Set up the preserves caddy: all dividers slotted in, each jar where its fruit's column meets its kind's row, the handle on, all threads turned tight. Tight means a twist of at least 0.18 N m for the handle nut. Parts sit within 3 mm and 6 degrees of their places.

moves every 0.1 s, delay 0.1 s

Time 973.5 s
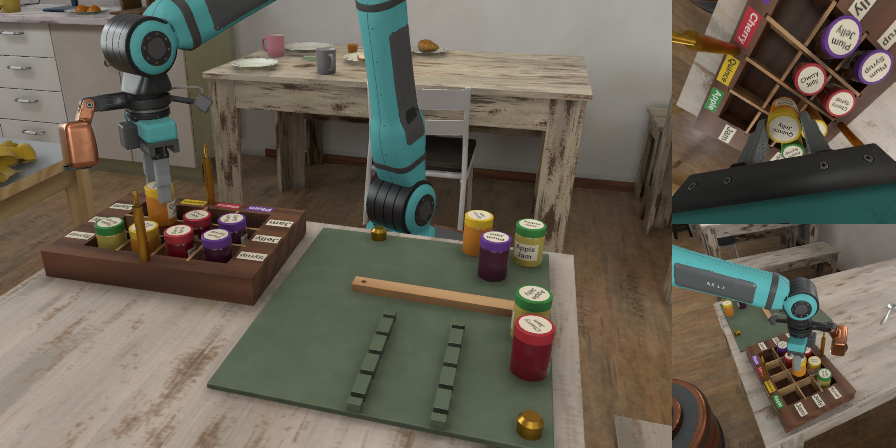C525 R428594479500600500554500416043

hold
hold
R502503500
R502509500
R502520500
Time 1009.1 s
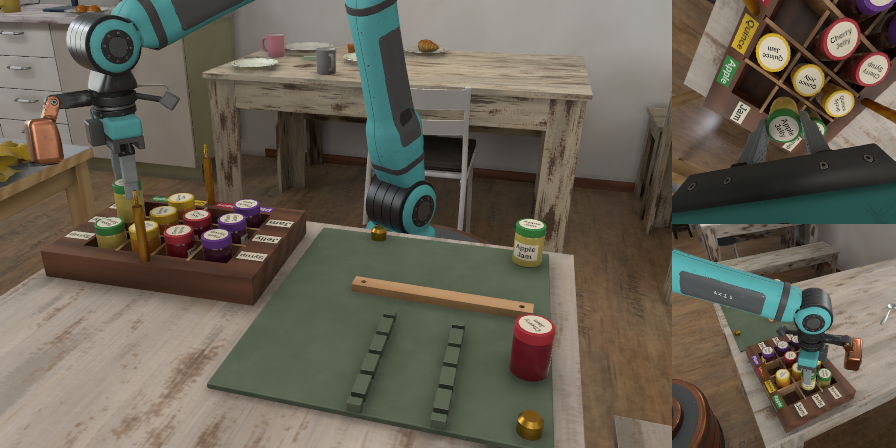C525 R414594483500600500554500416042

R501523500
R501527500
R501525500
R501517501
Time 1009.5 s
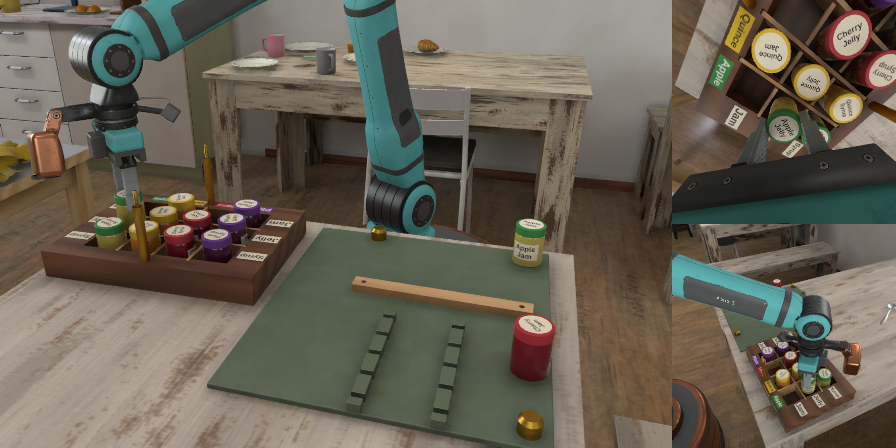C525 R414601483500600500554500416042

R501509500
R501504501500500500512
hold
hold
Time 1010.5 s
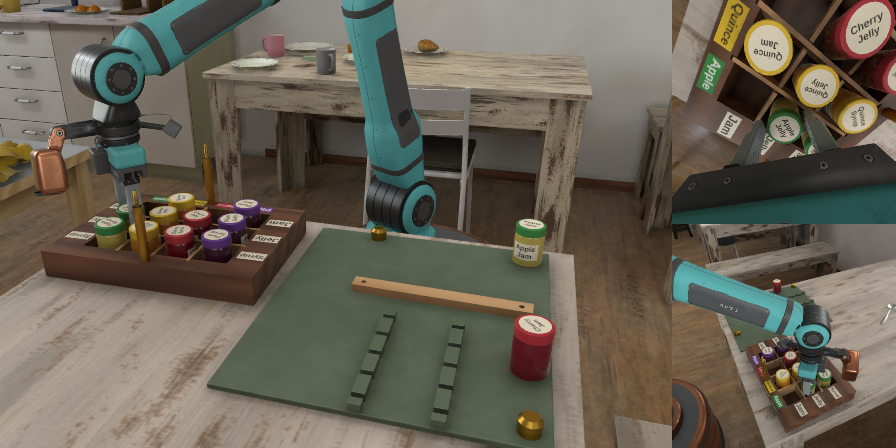C525 R414604483500600500554500416054

R509457499500500500506
R519453498
R531458496
R547471494
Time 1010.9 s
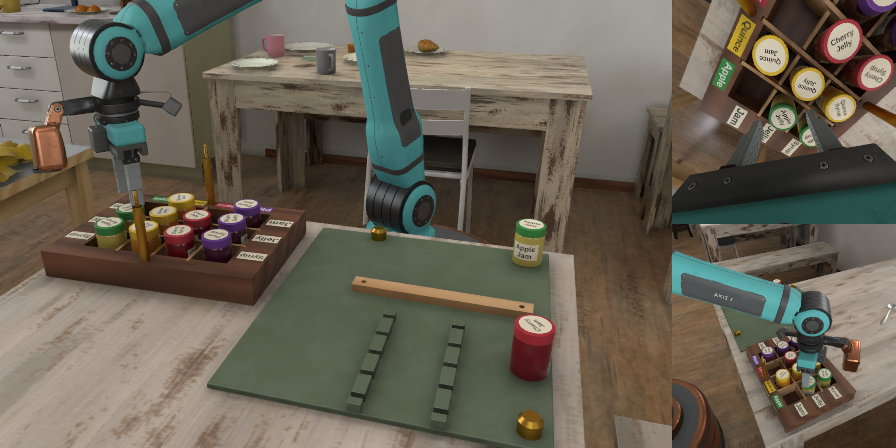C525 R417592482500600500554500416060

R559482492
R568492491
R573496491
R574498491
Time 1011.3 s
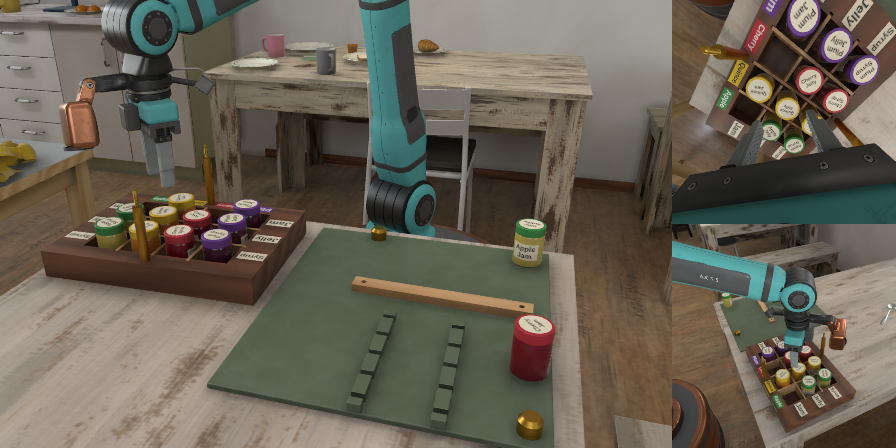C525 R434587480500600500554500416060

R575499491
R575499491
R574499491
R574499491
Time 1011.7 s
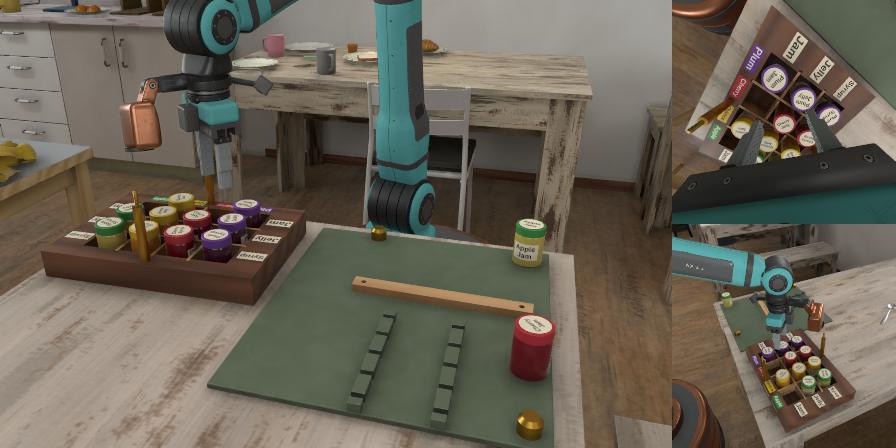C525 R457587477500600500554500416060

R574499491
R574499491
R574499491
R574499491
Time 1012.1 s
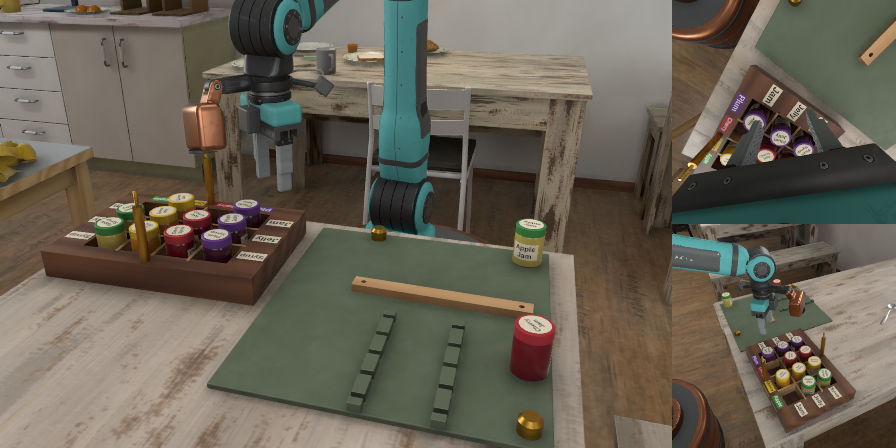C525 R480587474499600500554501416060

R574499490
R575499491
R575499490
R575499491
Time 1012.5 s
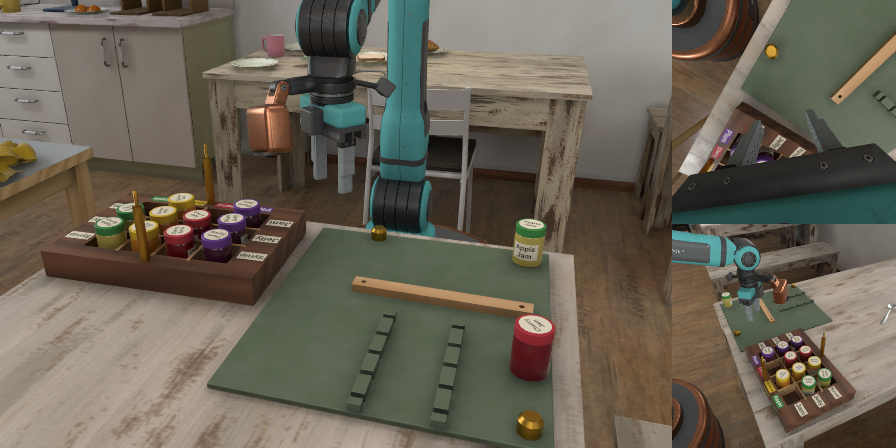C525 R503587471499600500554501416060

R574499491
R574499491
R574499491
R574499490
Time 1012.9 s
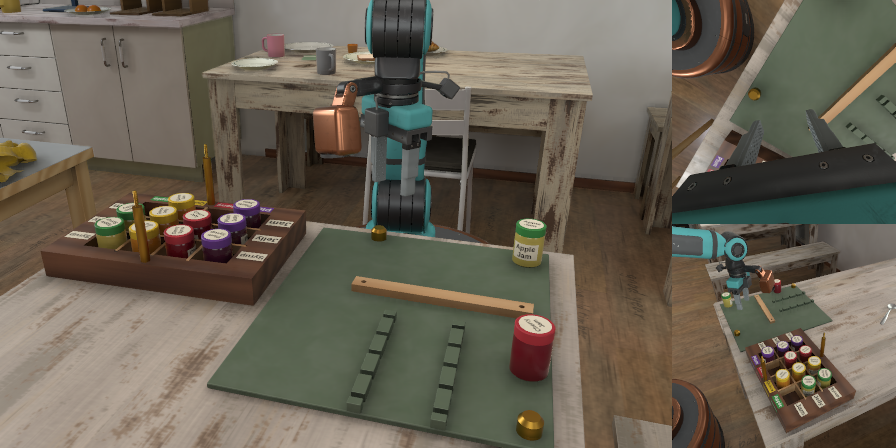C525 R526587468499600500554501416060

R574499490
R574500490
R574502491
R572505491
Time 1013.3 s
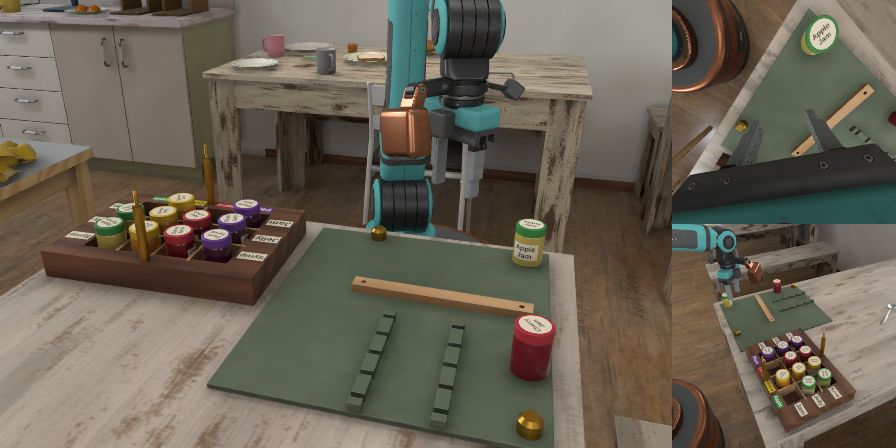C525 R548587466499600500554501416060

R568508491
R556513493
R541518495
R524521497
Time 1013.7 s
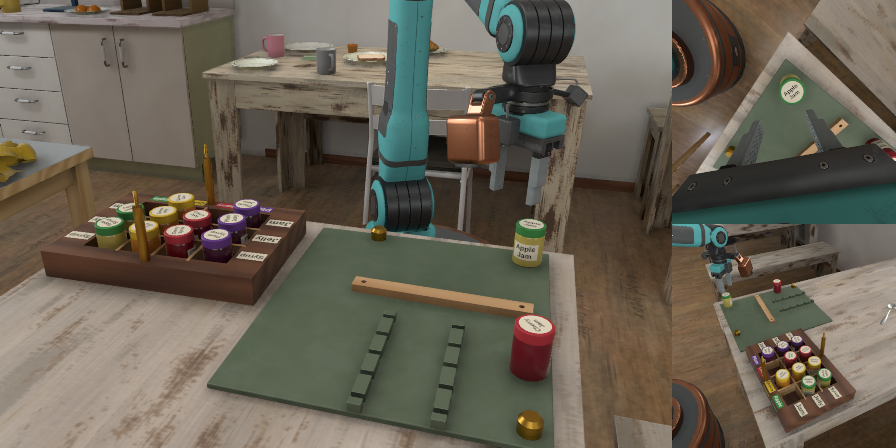C525 R569590463499600500554501416060

R512520499
R504514500
hold
hold
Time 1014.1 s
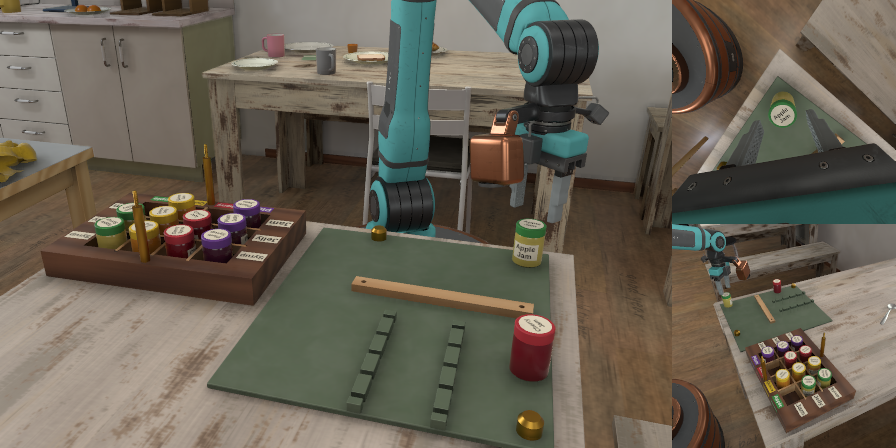C525 R573596462500600500554500416060

hold
R500499501
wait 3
R499499502
R498499502
hold
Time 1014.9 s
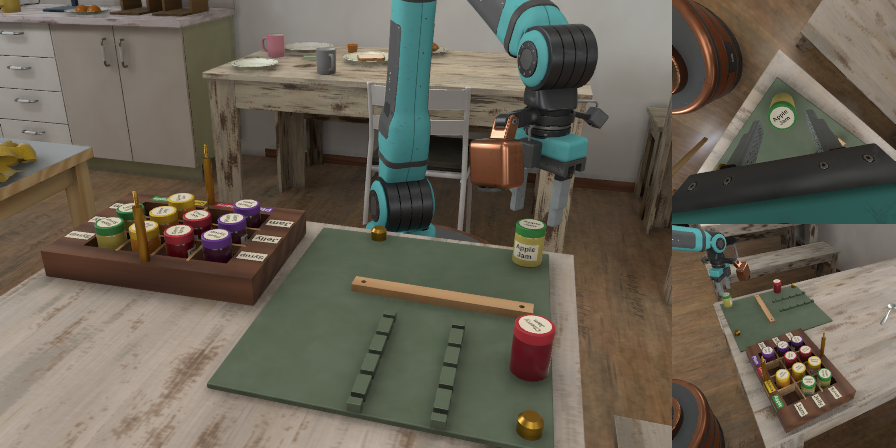C525 R573597462500600500554500416060

hold
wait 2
R499502502
R499506502
R499514502
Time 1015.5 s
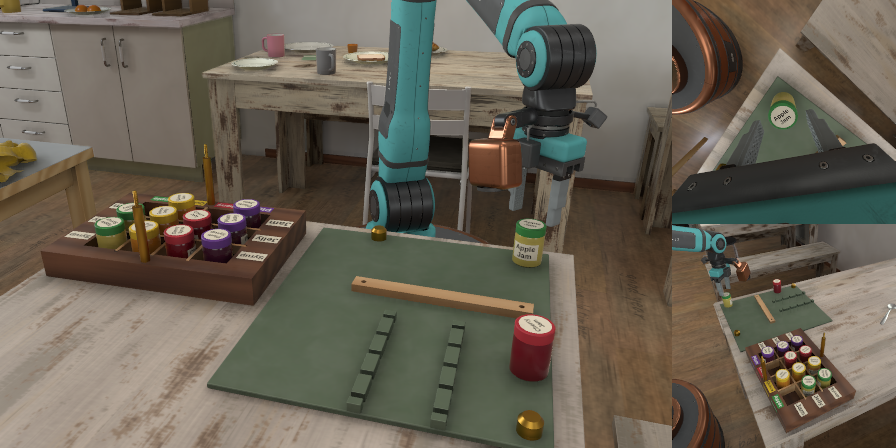C525 R573597463500600500554500416060

R499520502
R499520502
R499516501
R500509501
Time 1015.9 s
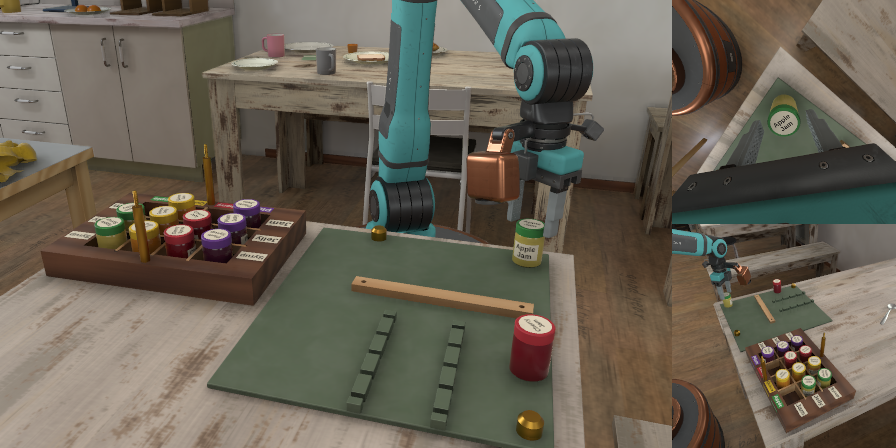C525 R572603463500600500554500416060

hold
hold
R499499501499500500480
R499499501
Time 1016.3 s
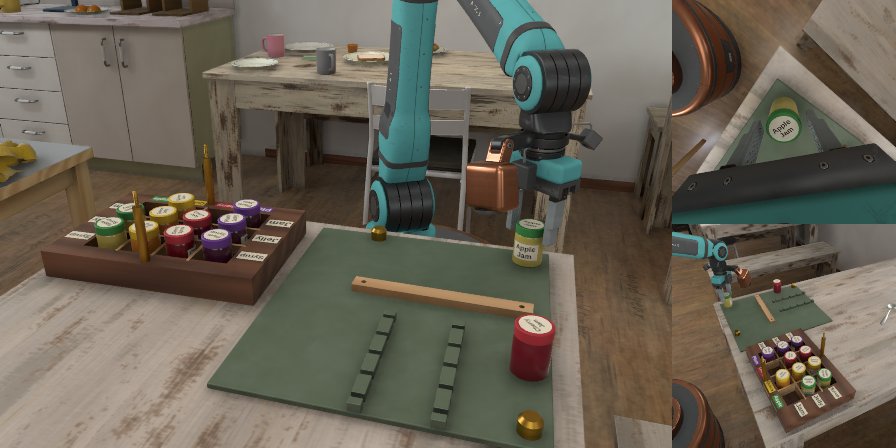C525 R572605463500600500554500416059

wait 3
R500499501500500500495
hold
hold
R500492501
R499483501
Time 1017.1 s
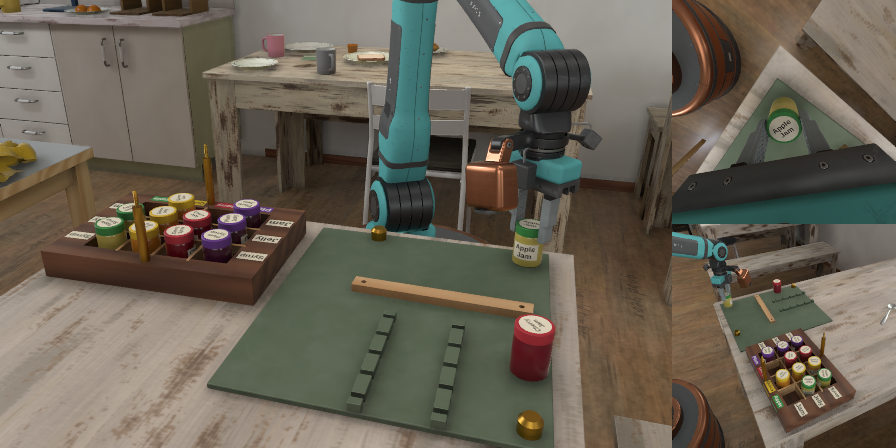C525 R572605463500600500554500416043

R495467502500499500500
R490453504500498500500
R479444507500494500500
R467442509500491500500
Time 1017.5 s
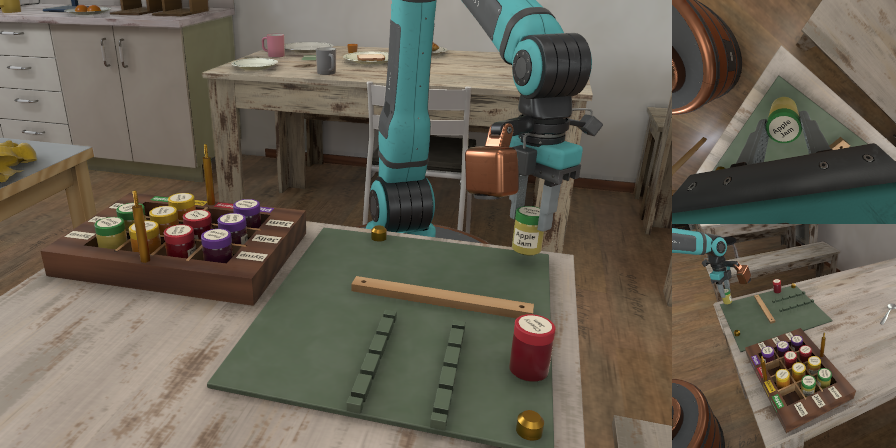C525 R571595463500600500555500417043

R453449512500487500500
R442460515500485500500
R434473517500482501500
R430483518500481501500
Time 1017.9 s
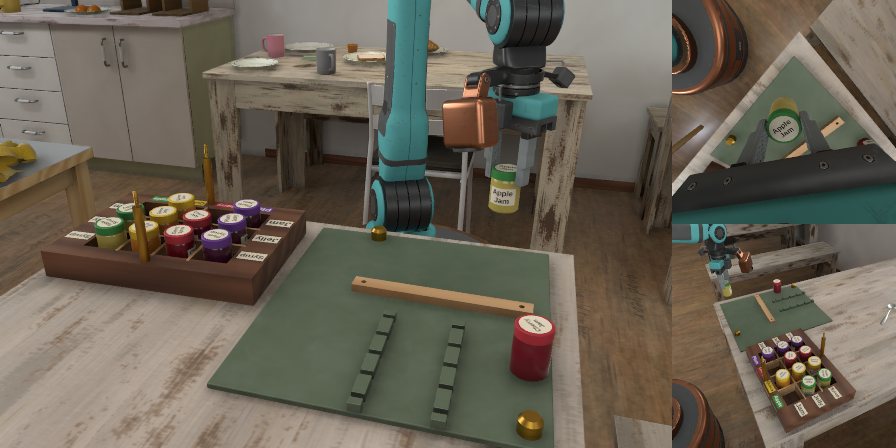C525 R557580466501600500566499425043

R427491518500480501500
R426496518500480501500
R426498519500480501500
R426499519500480501500
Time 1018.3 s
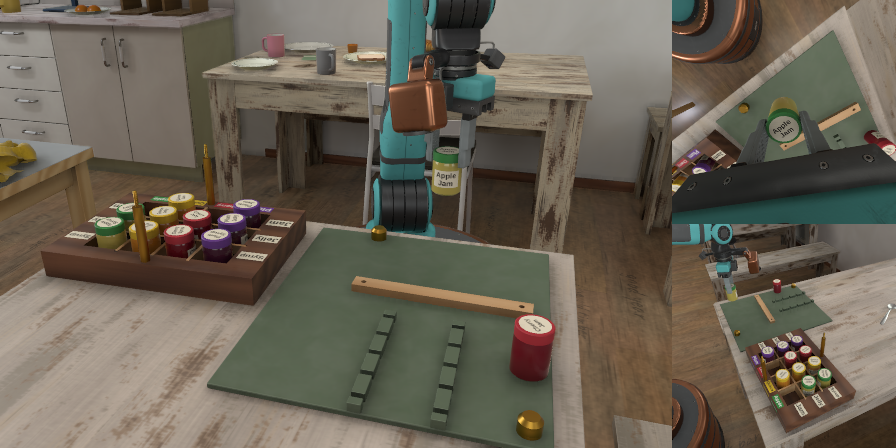C525 R534577471500600500580500440043

R427499519500480501500
R427500519500480501500
R426500518500480501500
R426500518500480501500
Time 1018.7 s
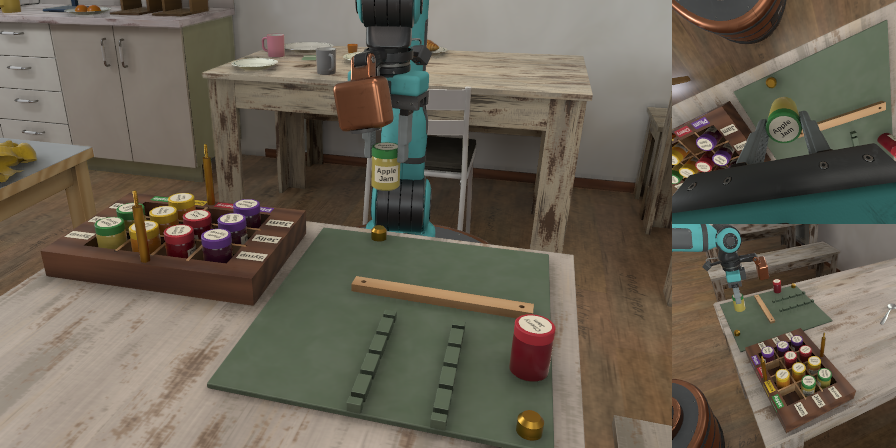C525 R512577476500600500591500459043

R426499518500480500500
R426499518500480500500
R426499518500480501500
R426500518500480501500
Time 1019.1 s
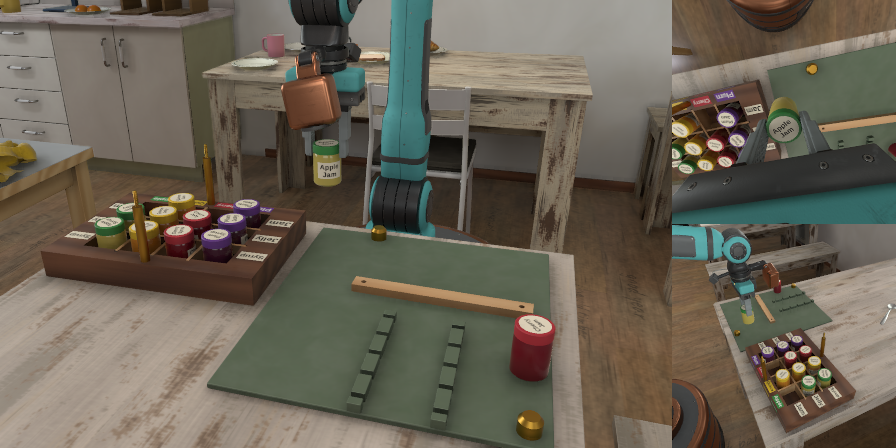C525 R489577481501600499598499479043

R426500519500480501500
R426499519500480501500
R426499518501480501500
R426500518501480501500
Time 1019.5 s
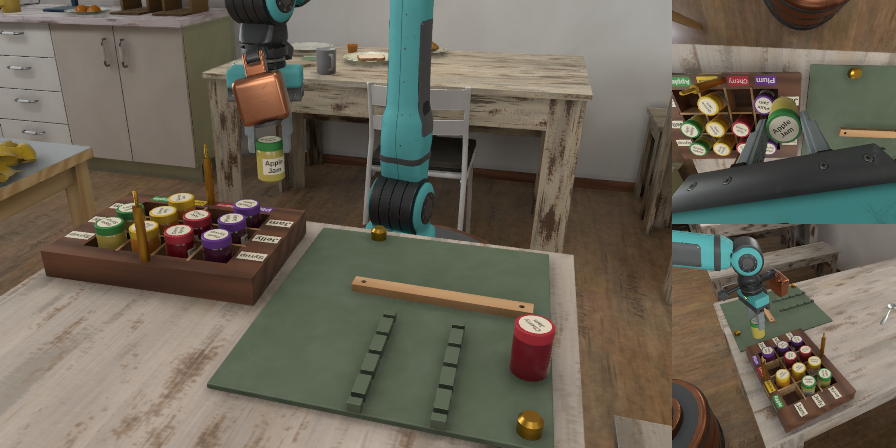C525 R466577487501600499600499501043

R426500518501480501500
R427500518500480501500
R427499518500480501500
R428501518500481501500
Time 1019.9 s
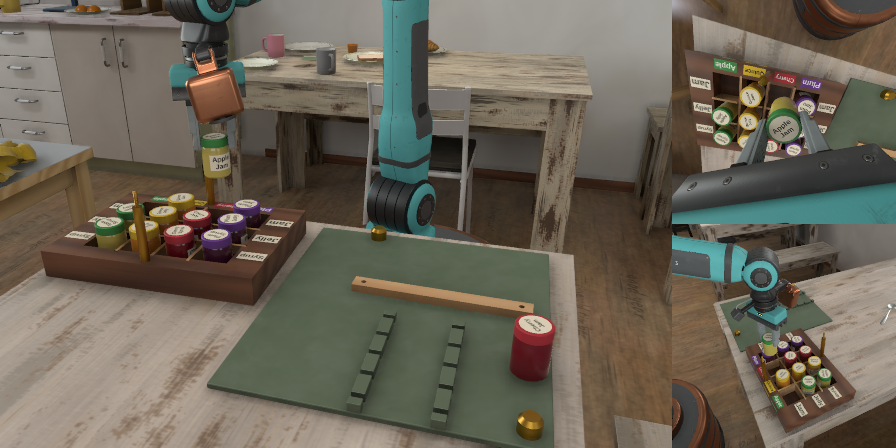C525 R444577492500600500598500522043

R433508516500482501500
R442517514500484500500
R457530511501488500500
R471540507501492501500
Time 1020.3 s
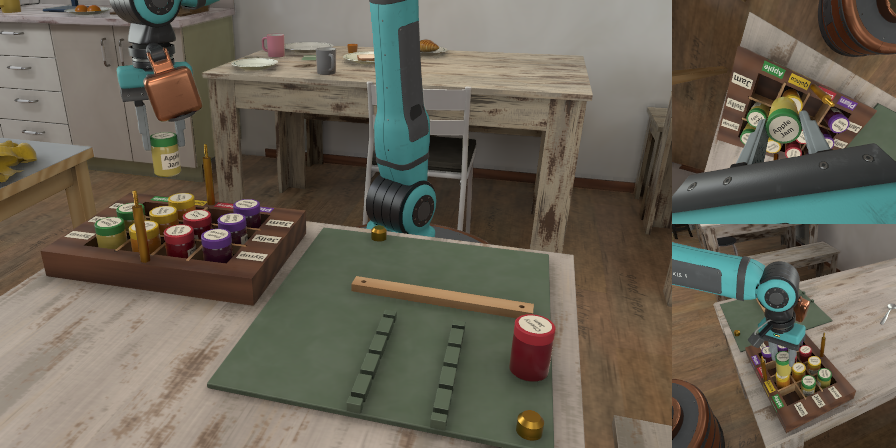C525 R423580496500600499592500540043

R484539504
R494531502500498501500
R499518501
hold
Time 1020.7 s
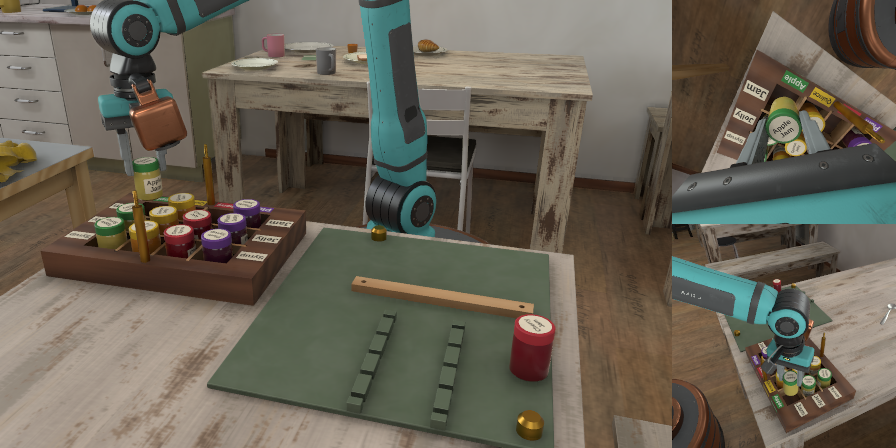C525 R417592498500600500589500545043

R501503500
hold
hold
hold
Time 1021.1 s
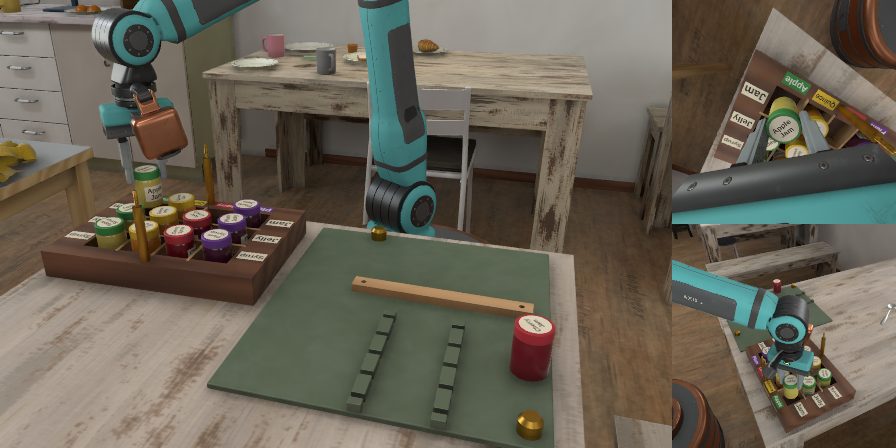C525 R417594498500600500589500545043

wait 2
R502498500
hold
R503498500
R502498500
hold
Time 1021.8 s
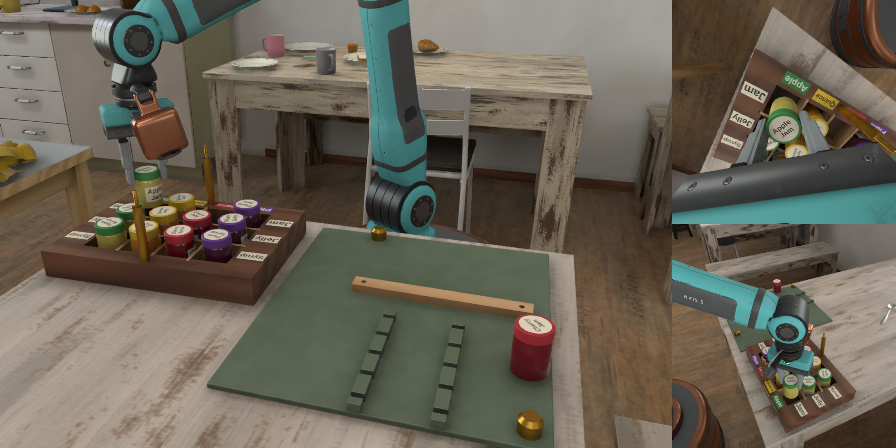C525 R418594497500600500589500545043

hold
R501503500
R501509500
R501519500
R501526499
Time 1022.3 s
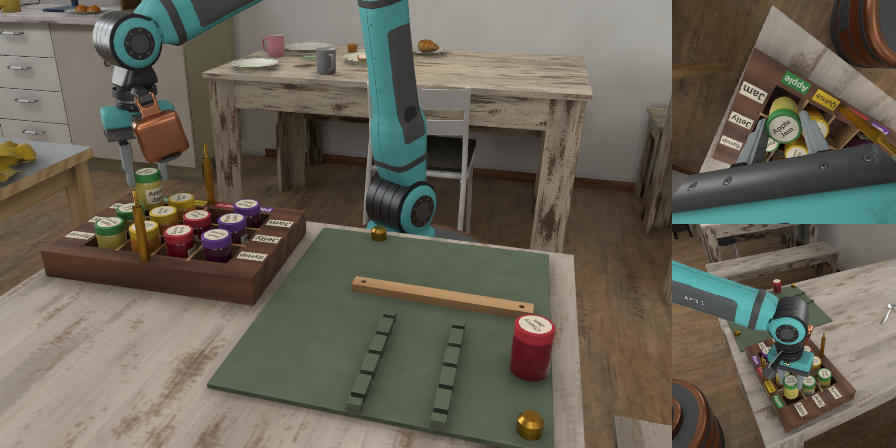C525 R418596497500600500589500545043

R501527500
R501522500
R501513500
R502507500500500500511
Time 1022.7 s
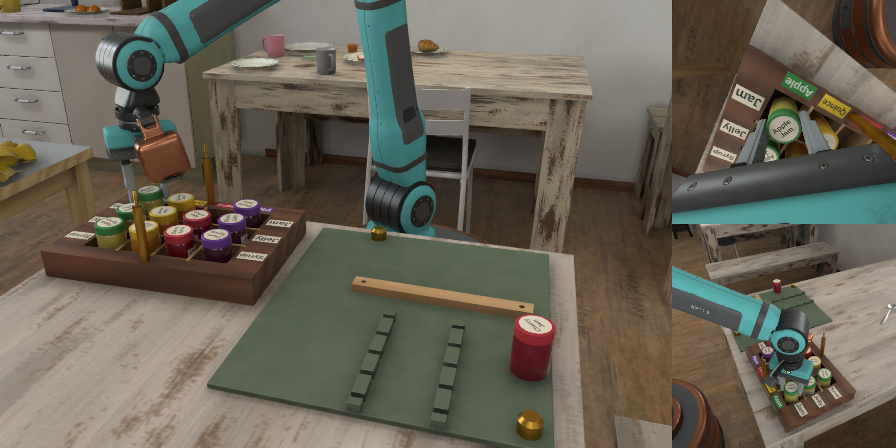C525 R418604497500600500589500545043

R502503500
hold
hold
hold
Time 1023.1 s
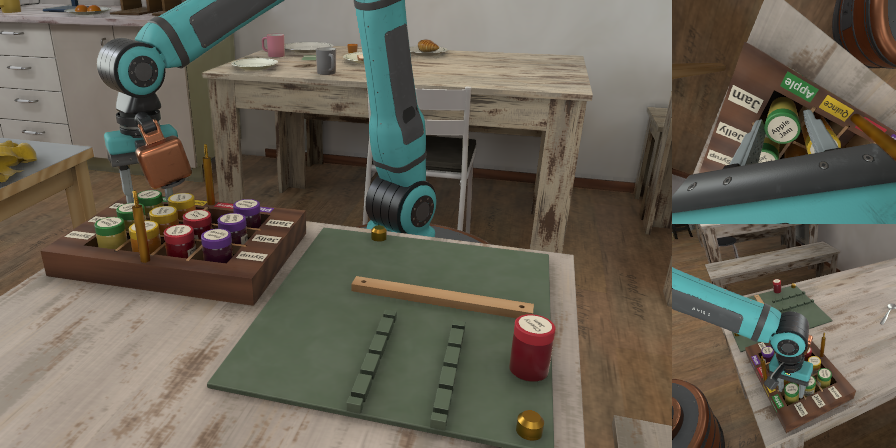C525 R418605497500600500589500545054

hold
R501492501
R501484501
R501471501
R503462499500500500506
R509461494
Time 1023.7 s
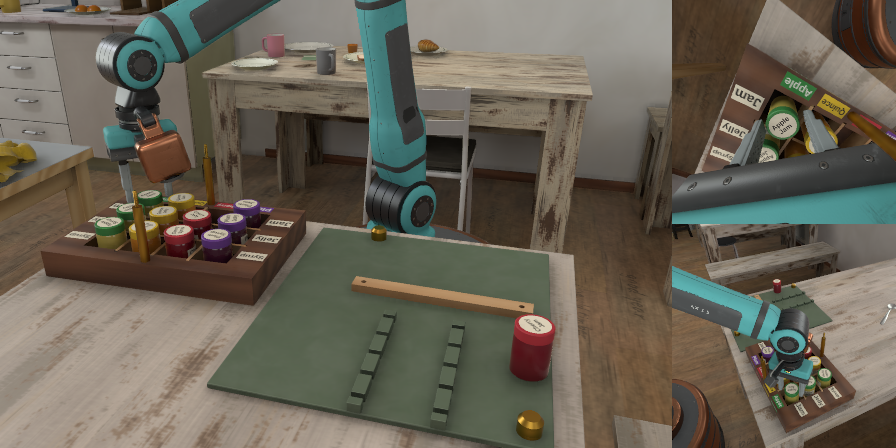C525 R418600497500600500589500545054

R519466486
R533477476
R545486467
R554494460
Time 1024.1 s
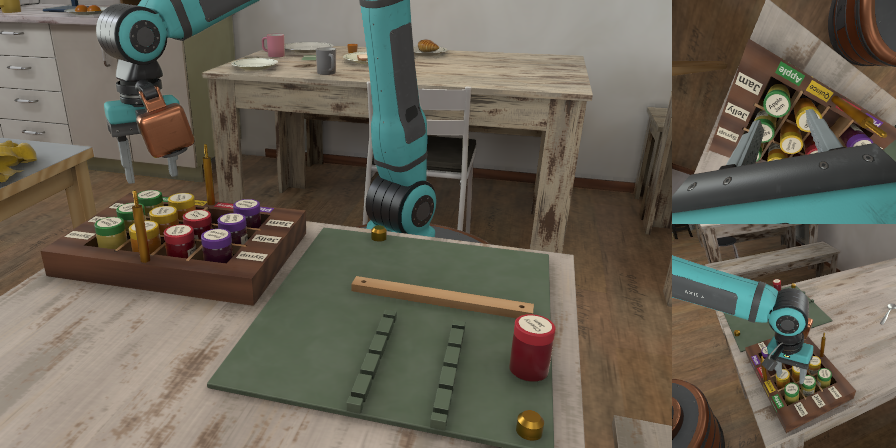C525 R424590493500600500589500545060

R559497457
R560498456
R561498455
R561498455
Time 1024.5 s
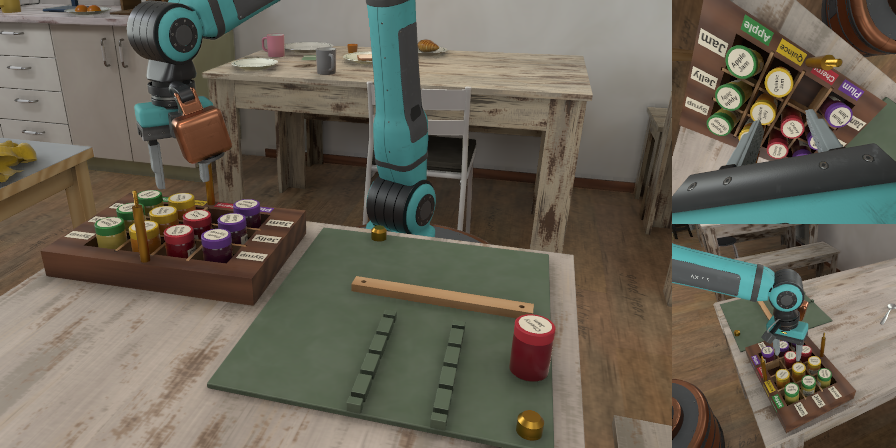C525 R441590480500600501589500545060

R561499455
R561499455
R560499455
R560499455
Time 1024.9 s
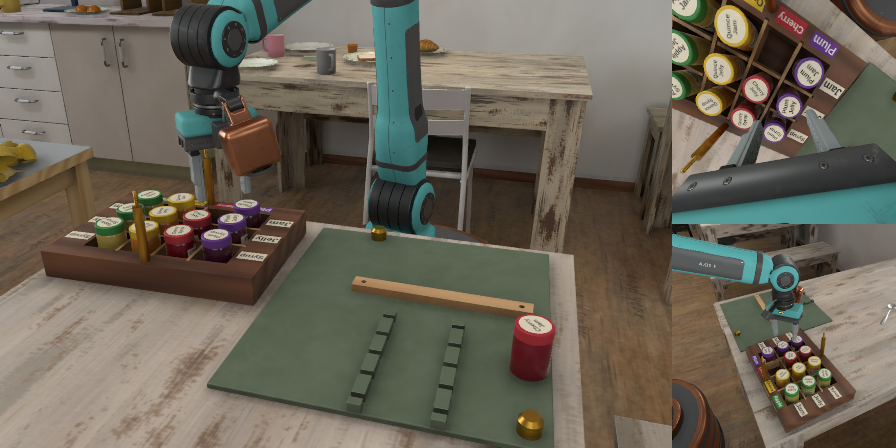C525 R460590466500600501589500545060

R560499455
R561499455
R561499455
R561499455
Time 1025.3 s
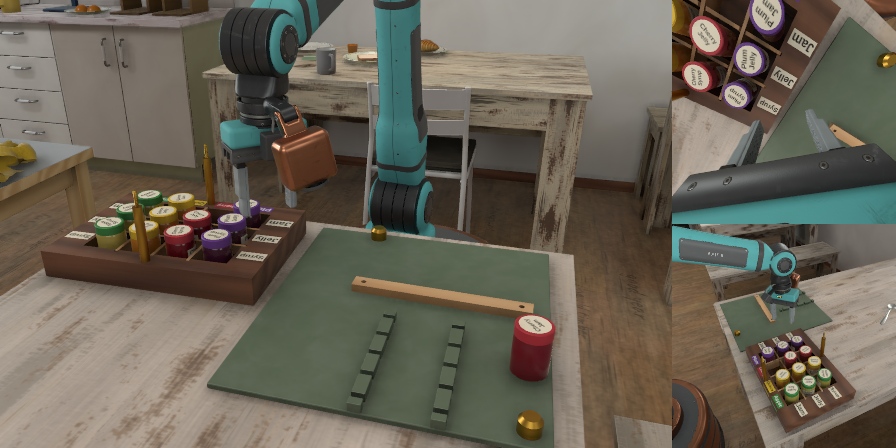C525 R479590452499600501589500545060

R560499455
R560499455
R560499455
R560499456
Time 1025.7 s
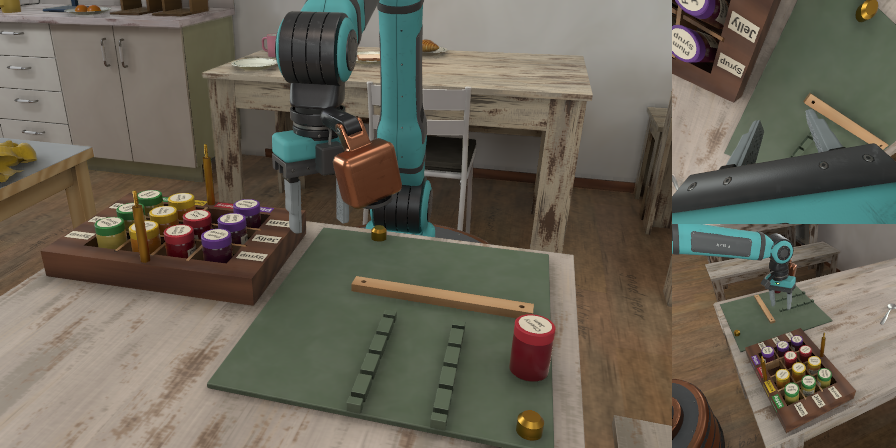C525 R497590438499600501589500545060

R560499456
R560499455
R560499455
R559499456
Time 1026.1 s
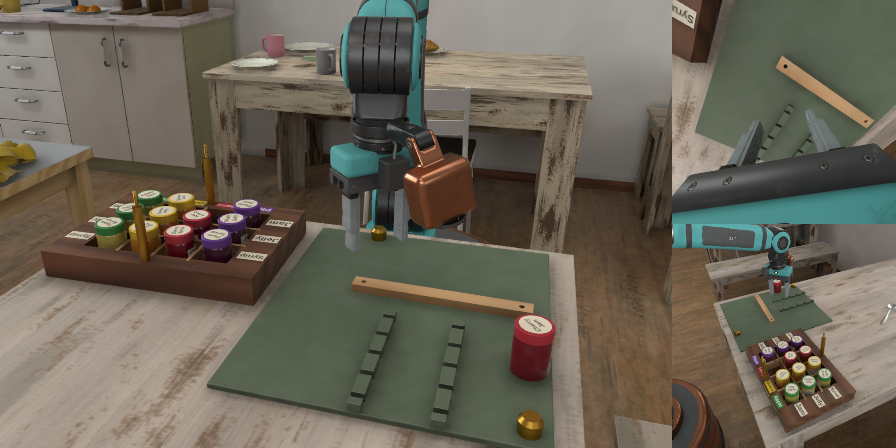C525 R516590424499600500589500545060

R559499456
R559499456
R559500456
R558502457
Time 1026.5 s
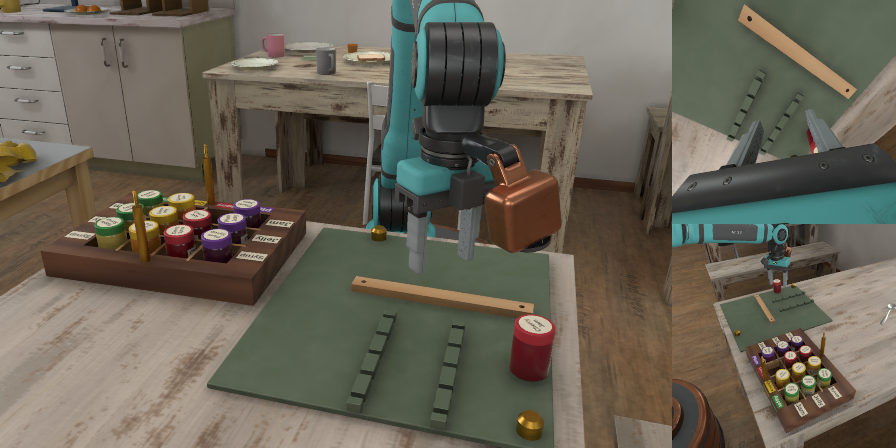C525 R534590410500600501589500545060

R554504460
R544506468
R531509477
R518513488
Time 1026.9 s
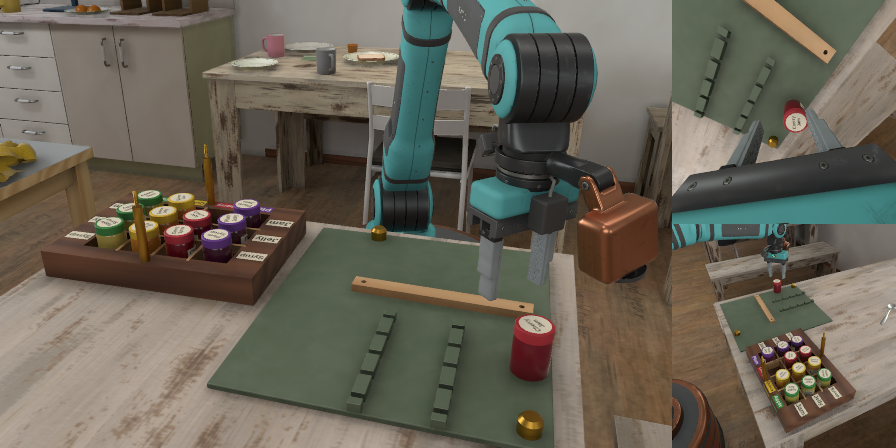C525 R551591398500600501589500545060

R508514495
R503512499
hold
hold
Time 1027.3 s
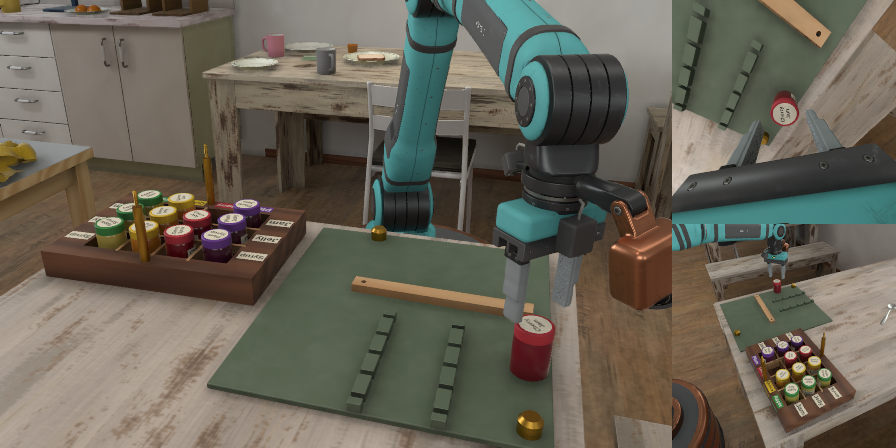C525 R554596395500600500589500545060

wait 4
R499498501
R498498502
hold
hold
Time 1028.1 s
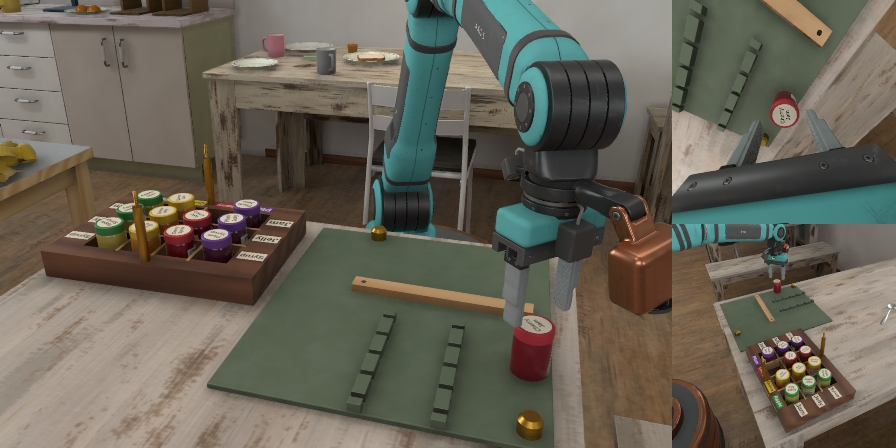C525 R554596395500600500589500545060

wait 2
R500502502
R501506502
R501514502
R501520502
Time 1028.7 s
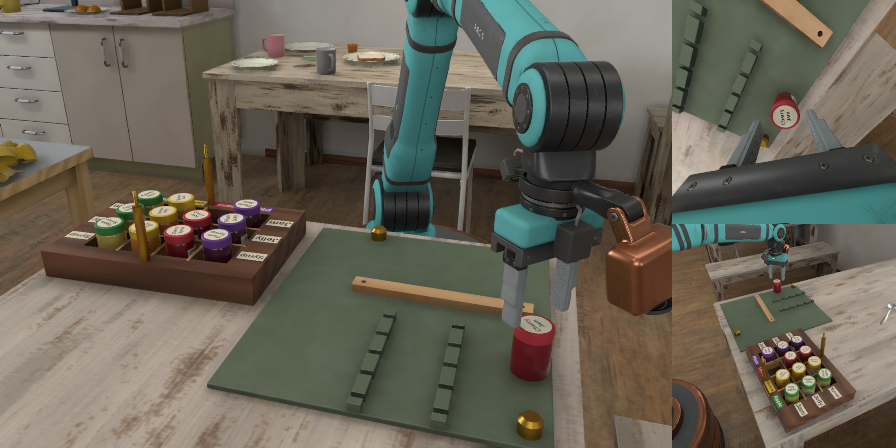C525 R554597396500600500589500545060

R500521501
R500517502
R500510501
hold
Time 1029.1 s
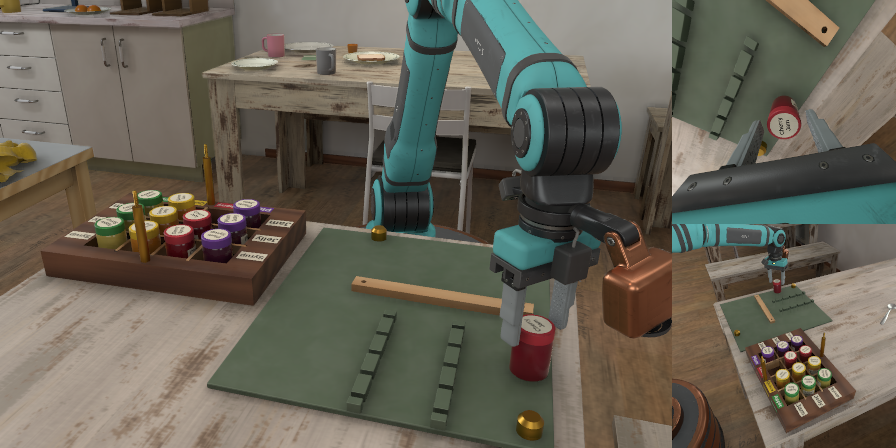C525 R554604396500600500589500545060

hold
R499499501500500500480
hold
hold
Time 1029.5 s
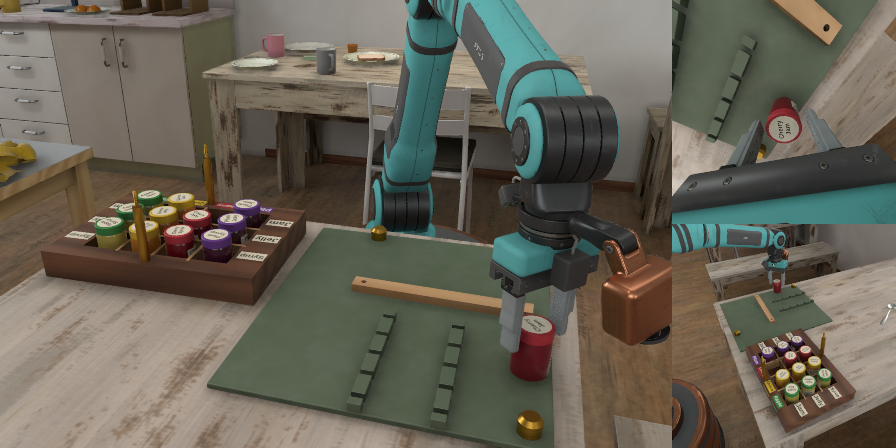C525 R554605396500600500589500545044

hold
hold
R500498501499500500496
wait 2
R500498501500500500500
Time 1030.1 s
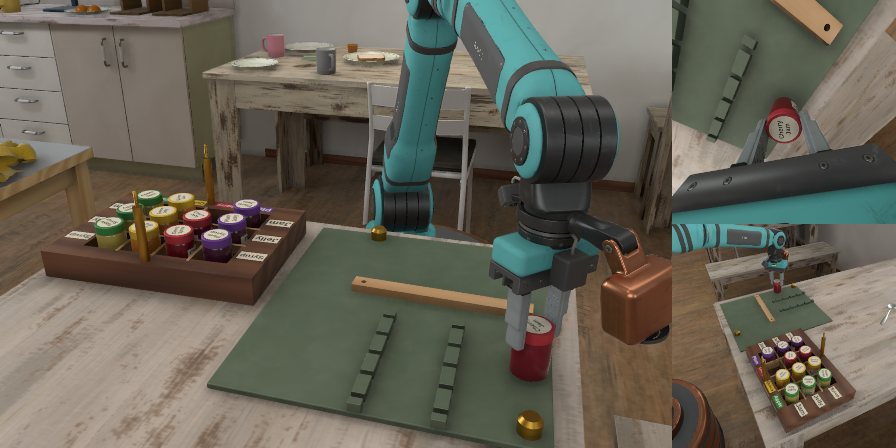C525 R554605396500600500589500545043

hold
hold
R499491502
R499483503
R495467506
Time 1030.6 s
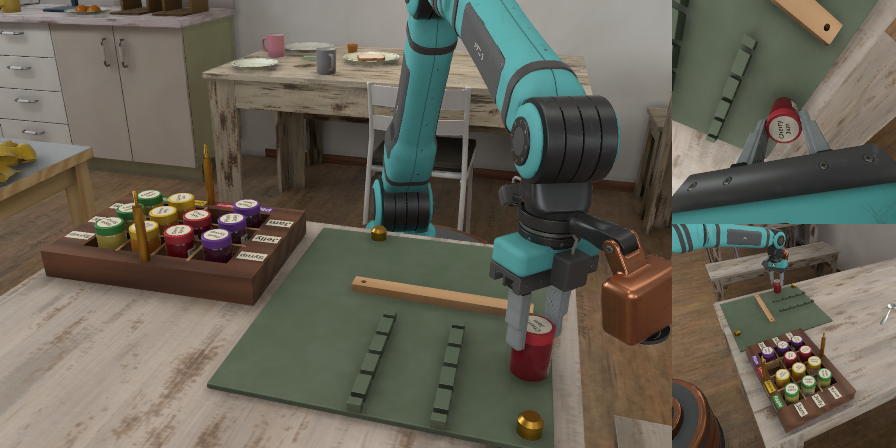C525 R554604396500600500589500545043

R490454510
R479447519
R468448529500499500500
R458458538
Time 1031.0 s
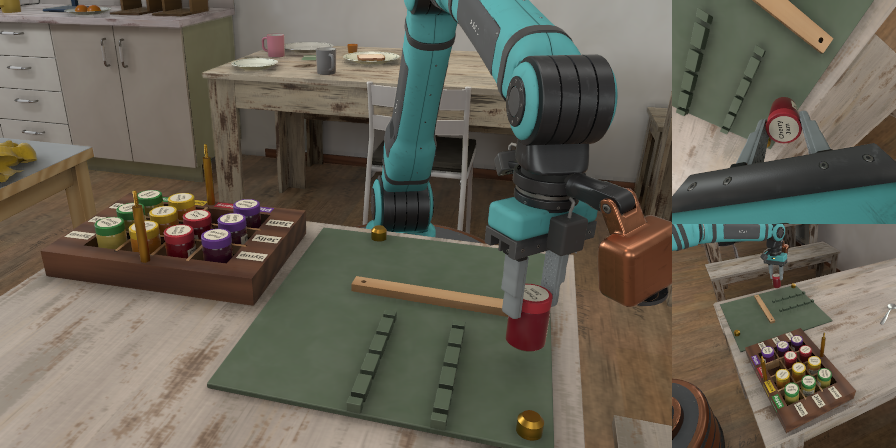C525 R550591399500600500589500545043

R450468545500498500500
R447481549
R444489551
R444494551500499500500
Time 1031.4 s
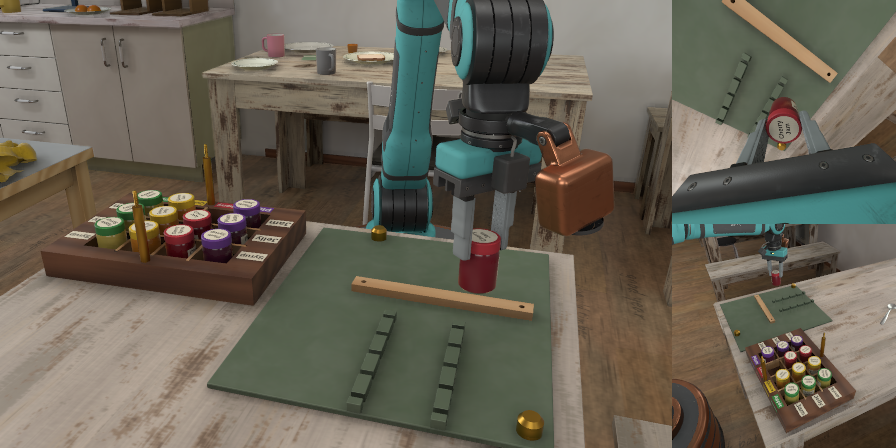C525 R535582412500600500589500547043

R444497551500498500500
R443497551
R443498552500498501500
R443498552
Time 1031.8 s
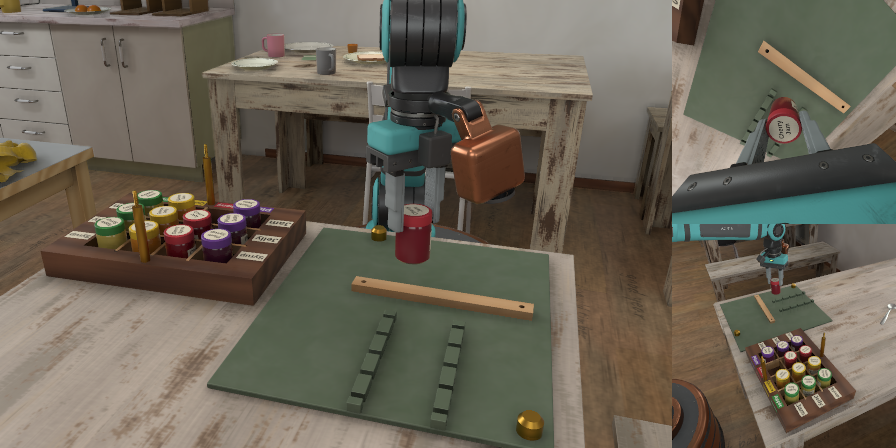C525 R518581427501600500588500548043

R443499552
R443498552500498500500
R443498551
R444498551500498500500
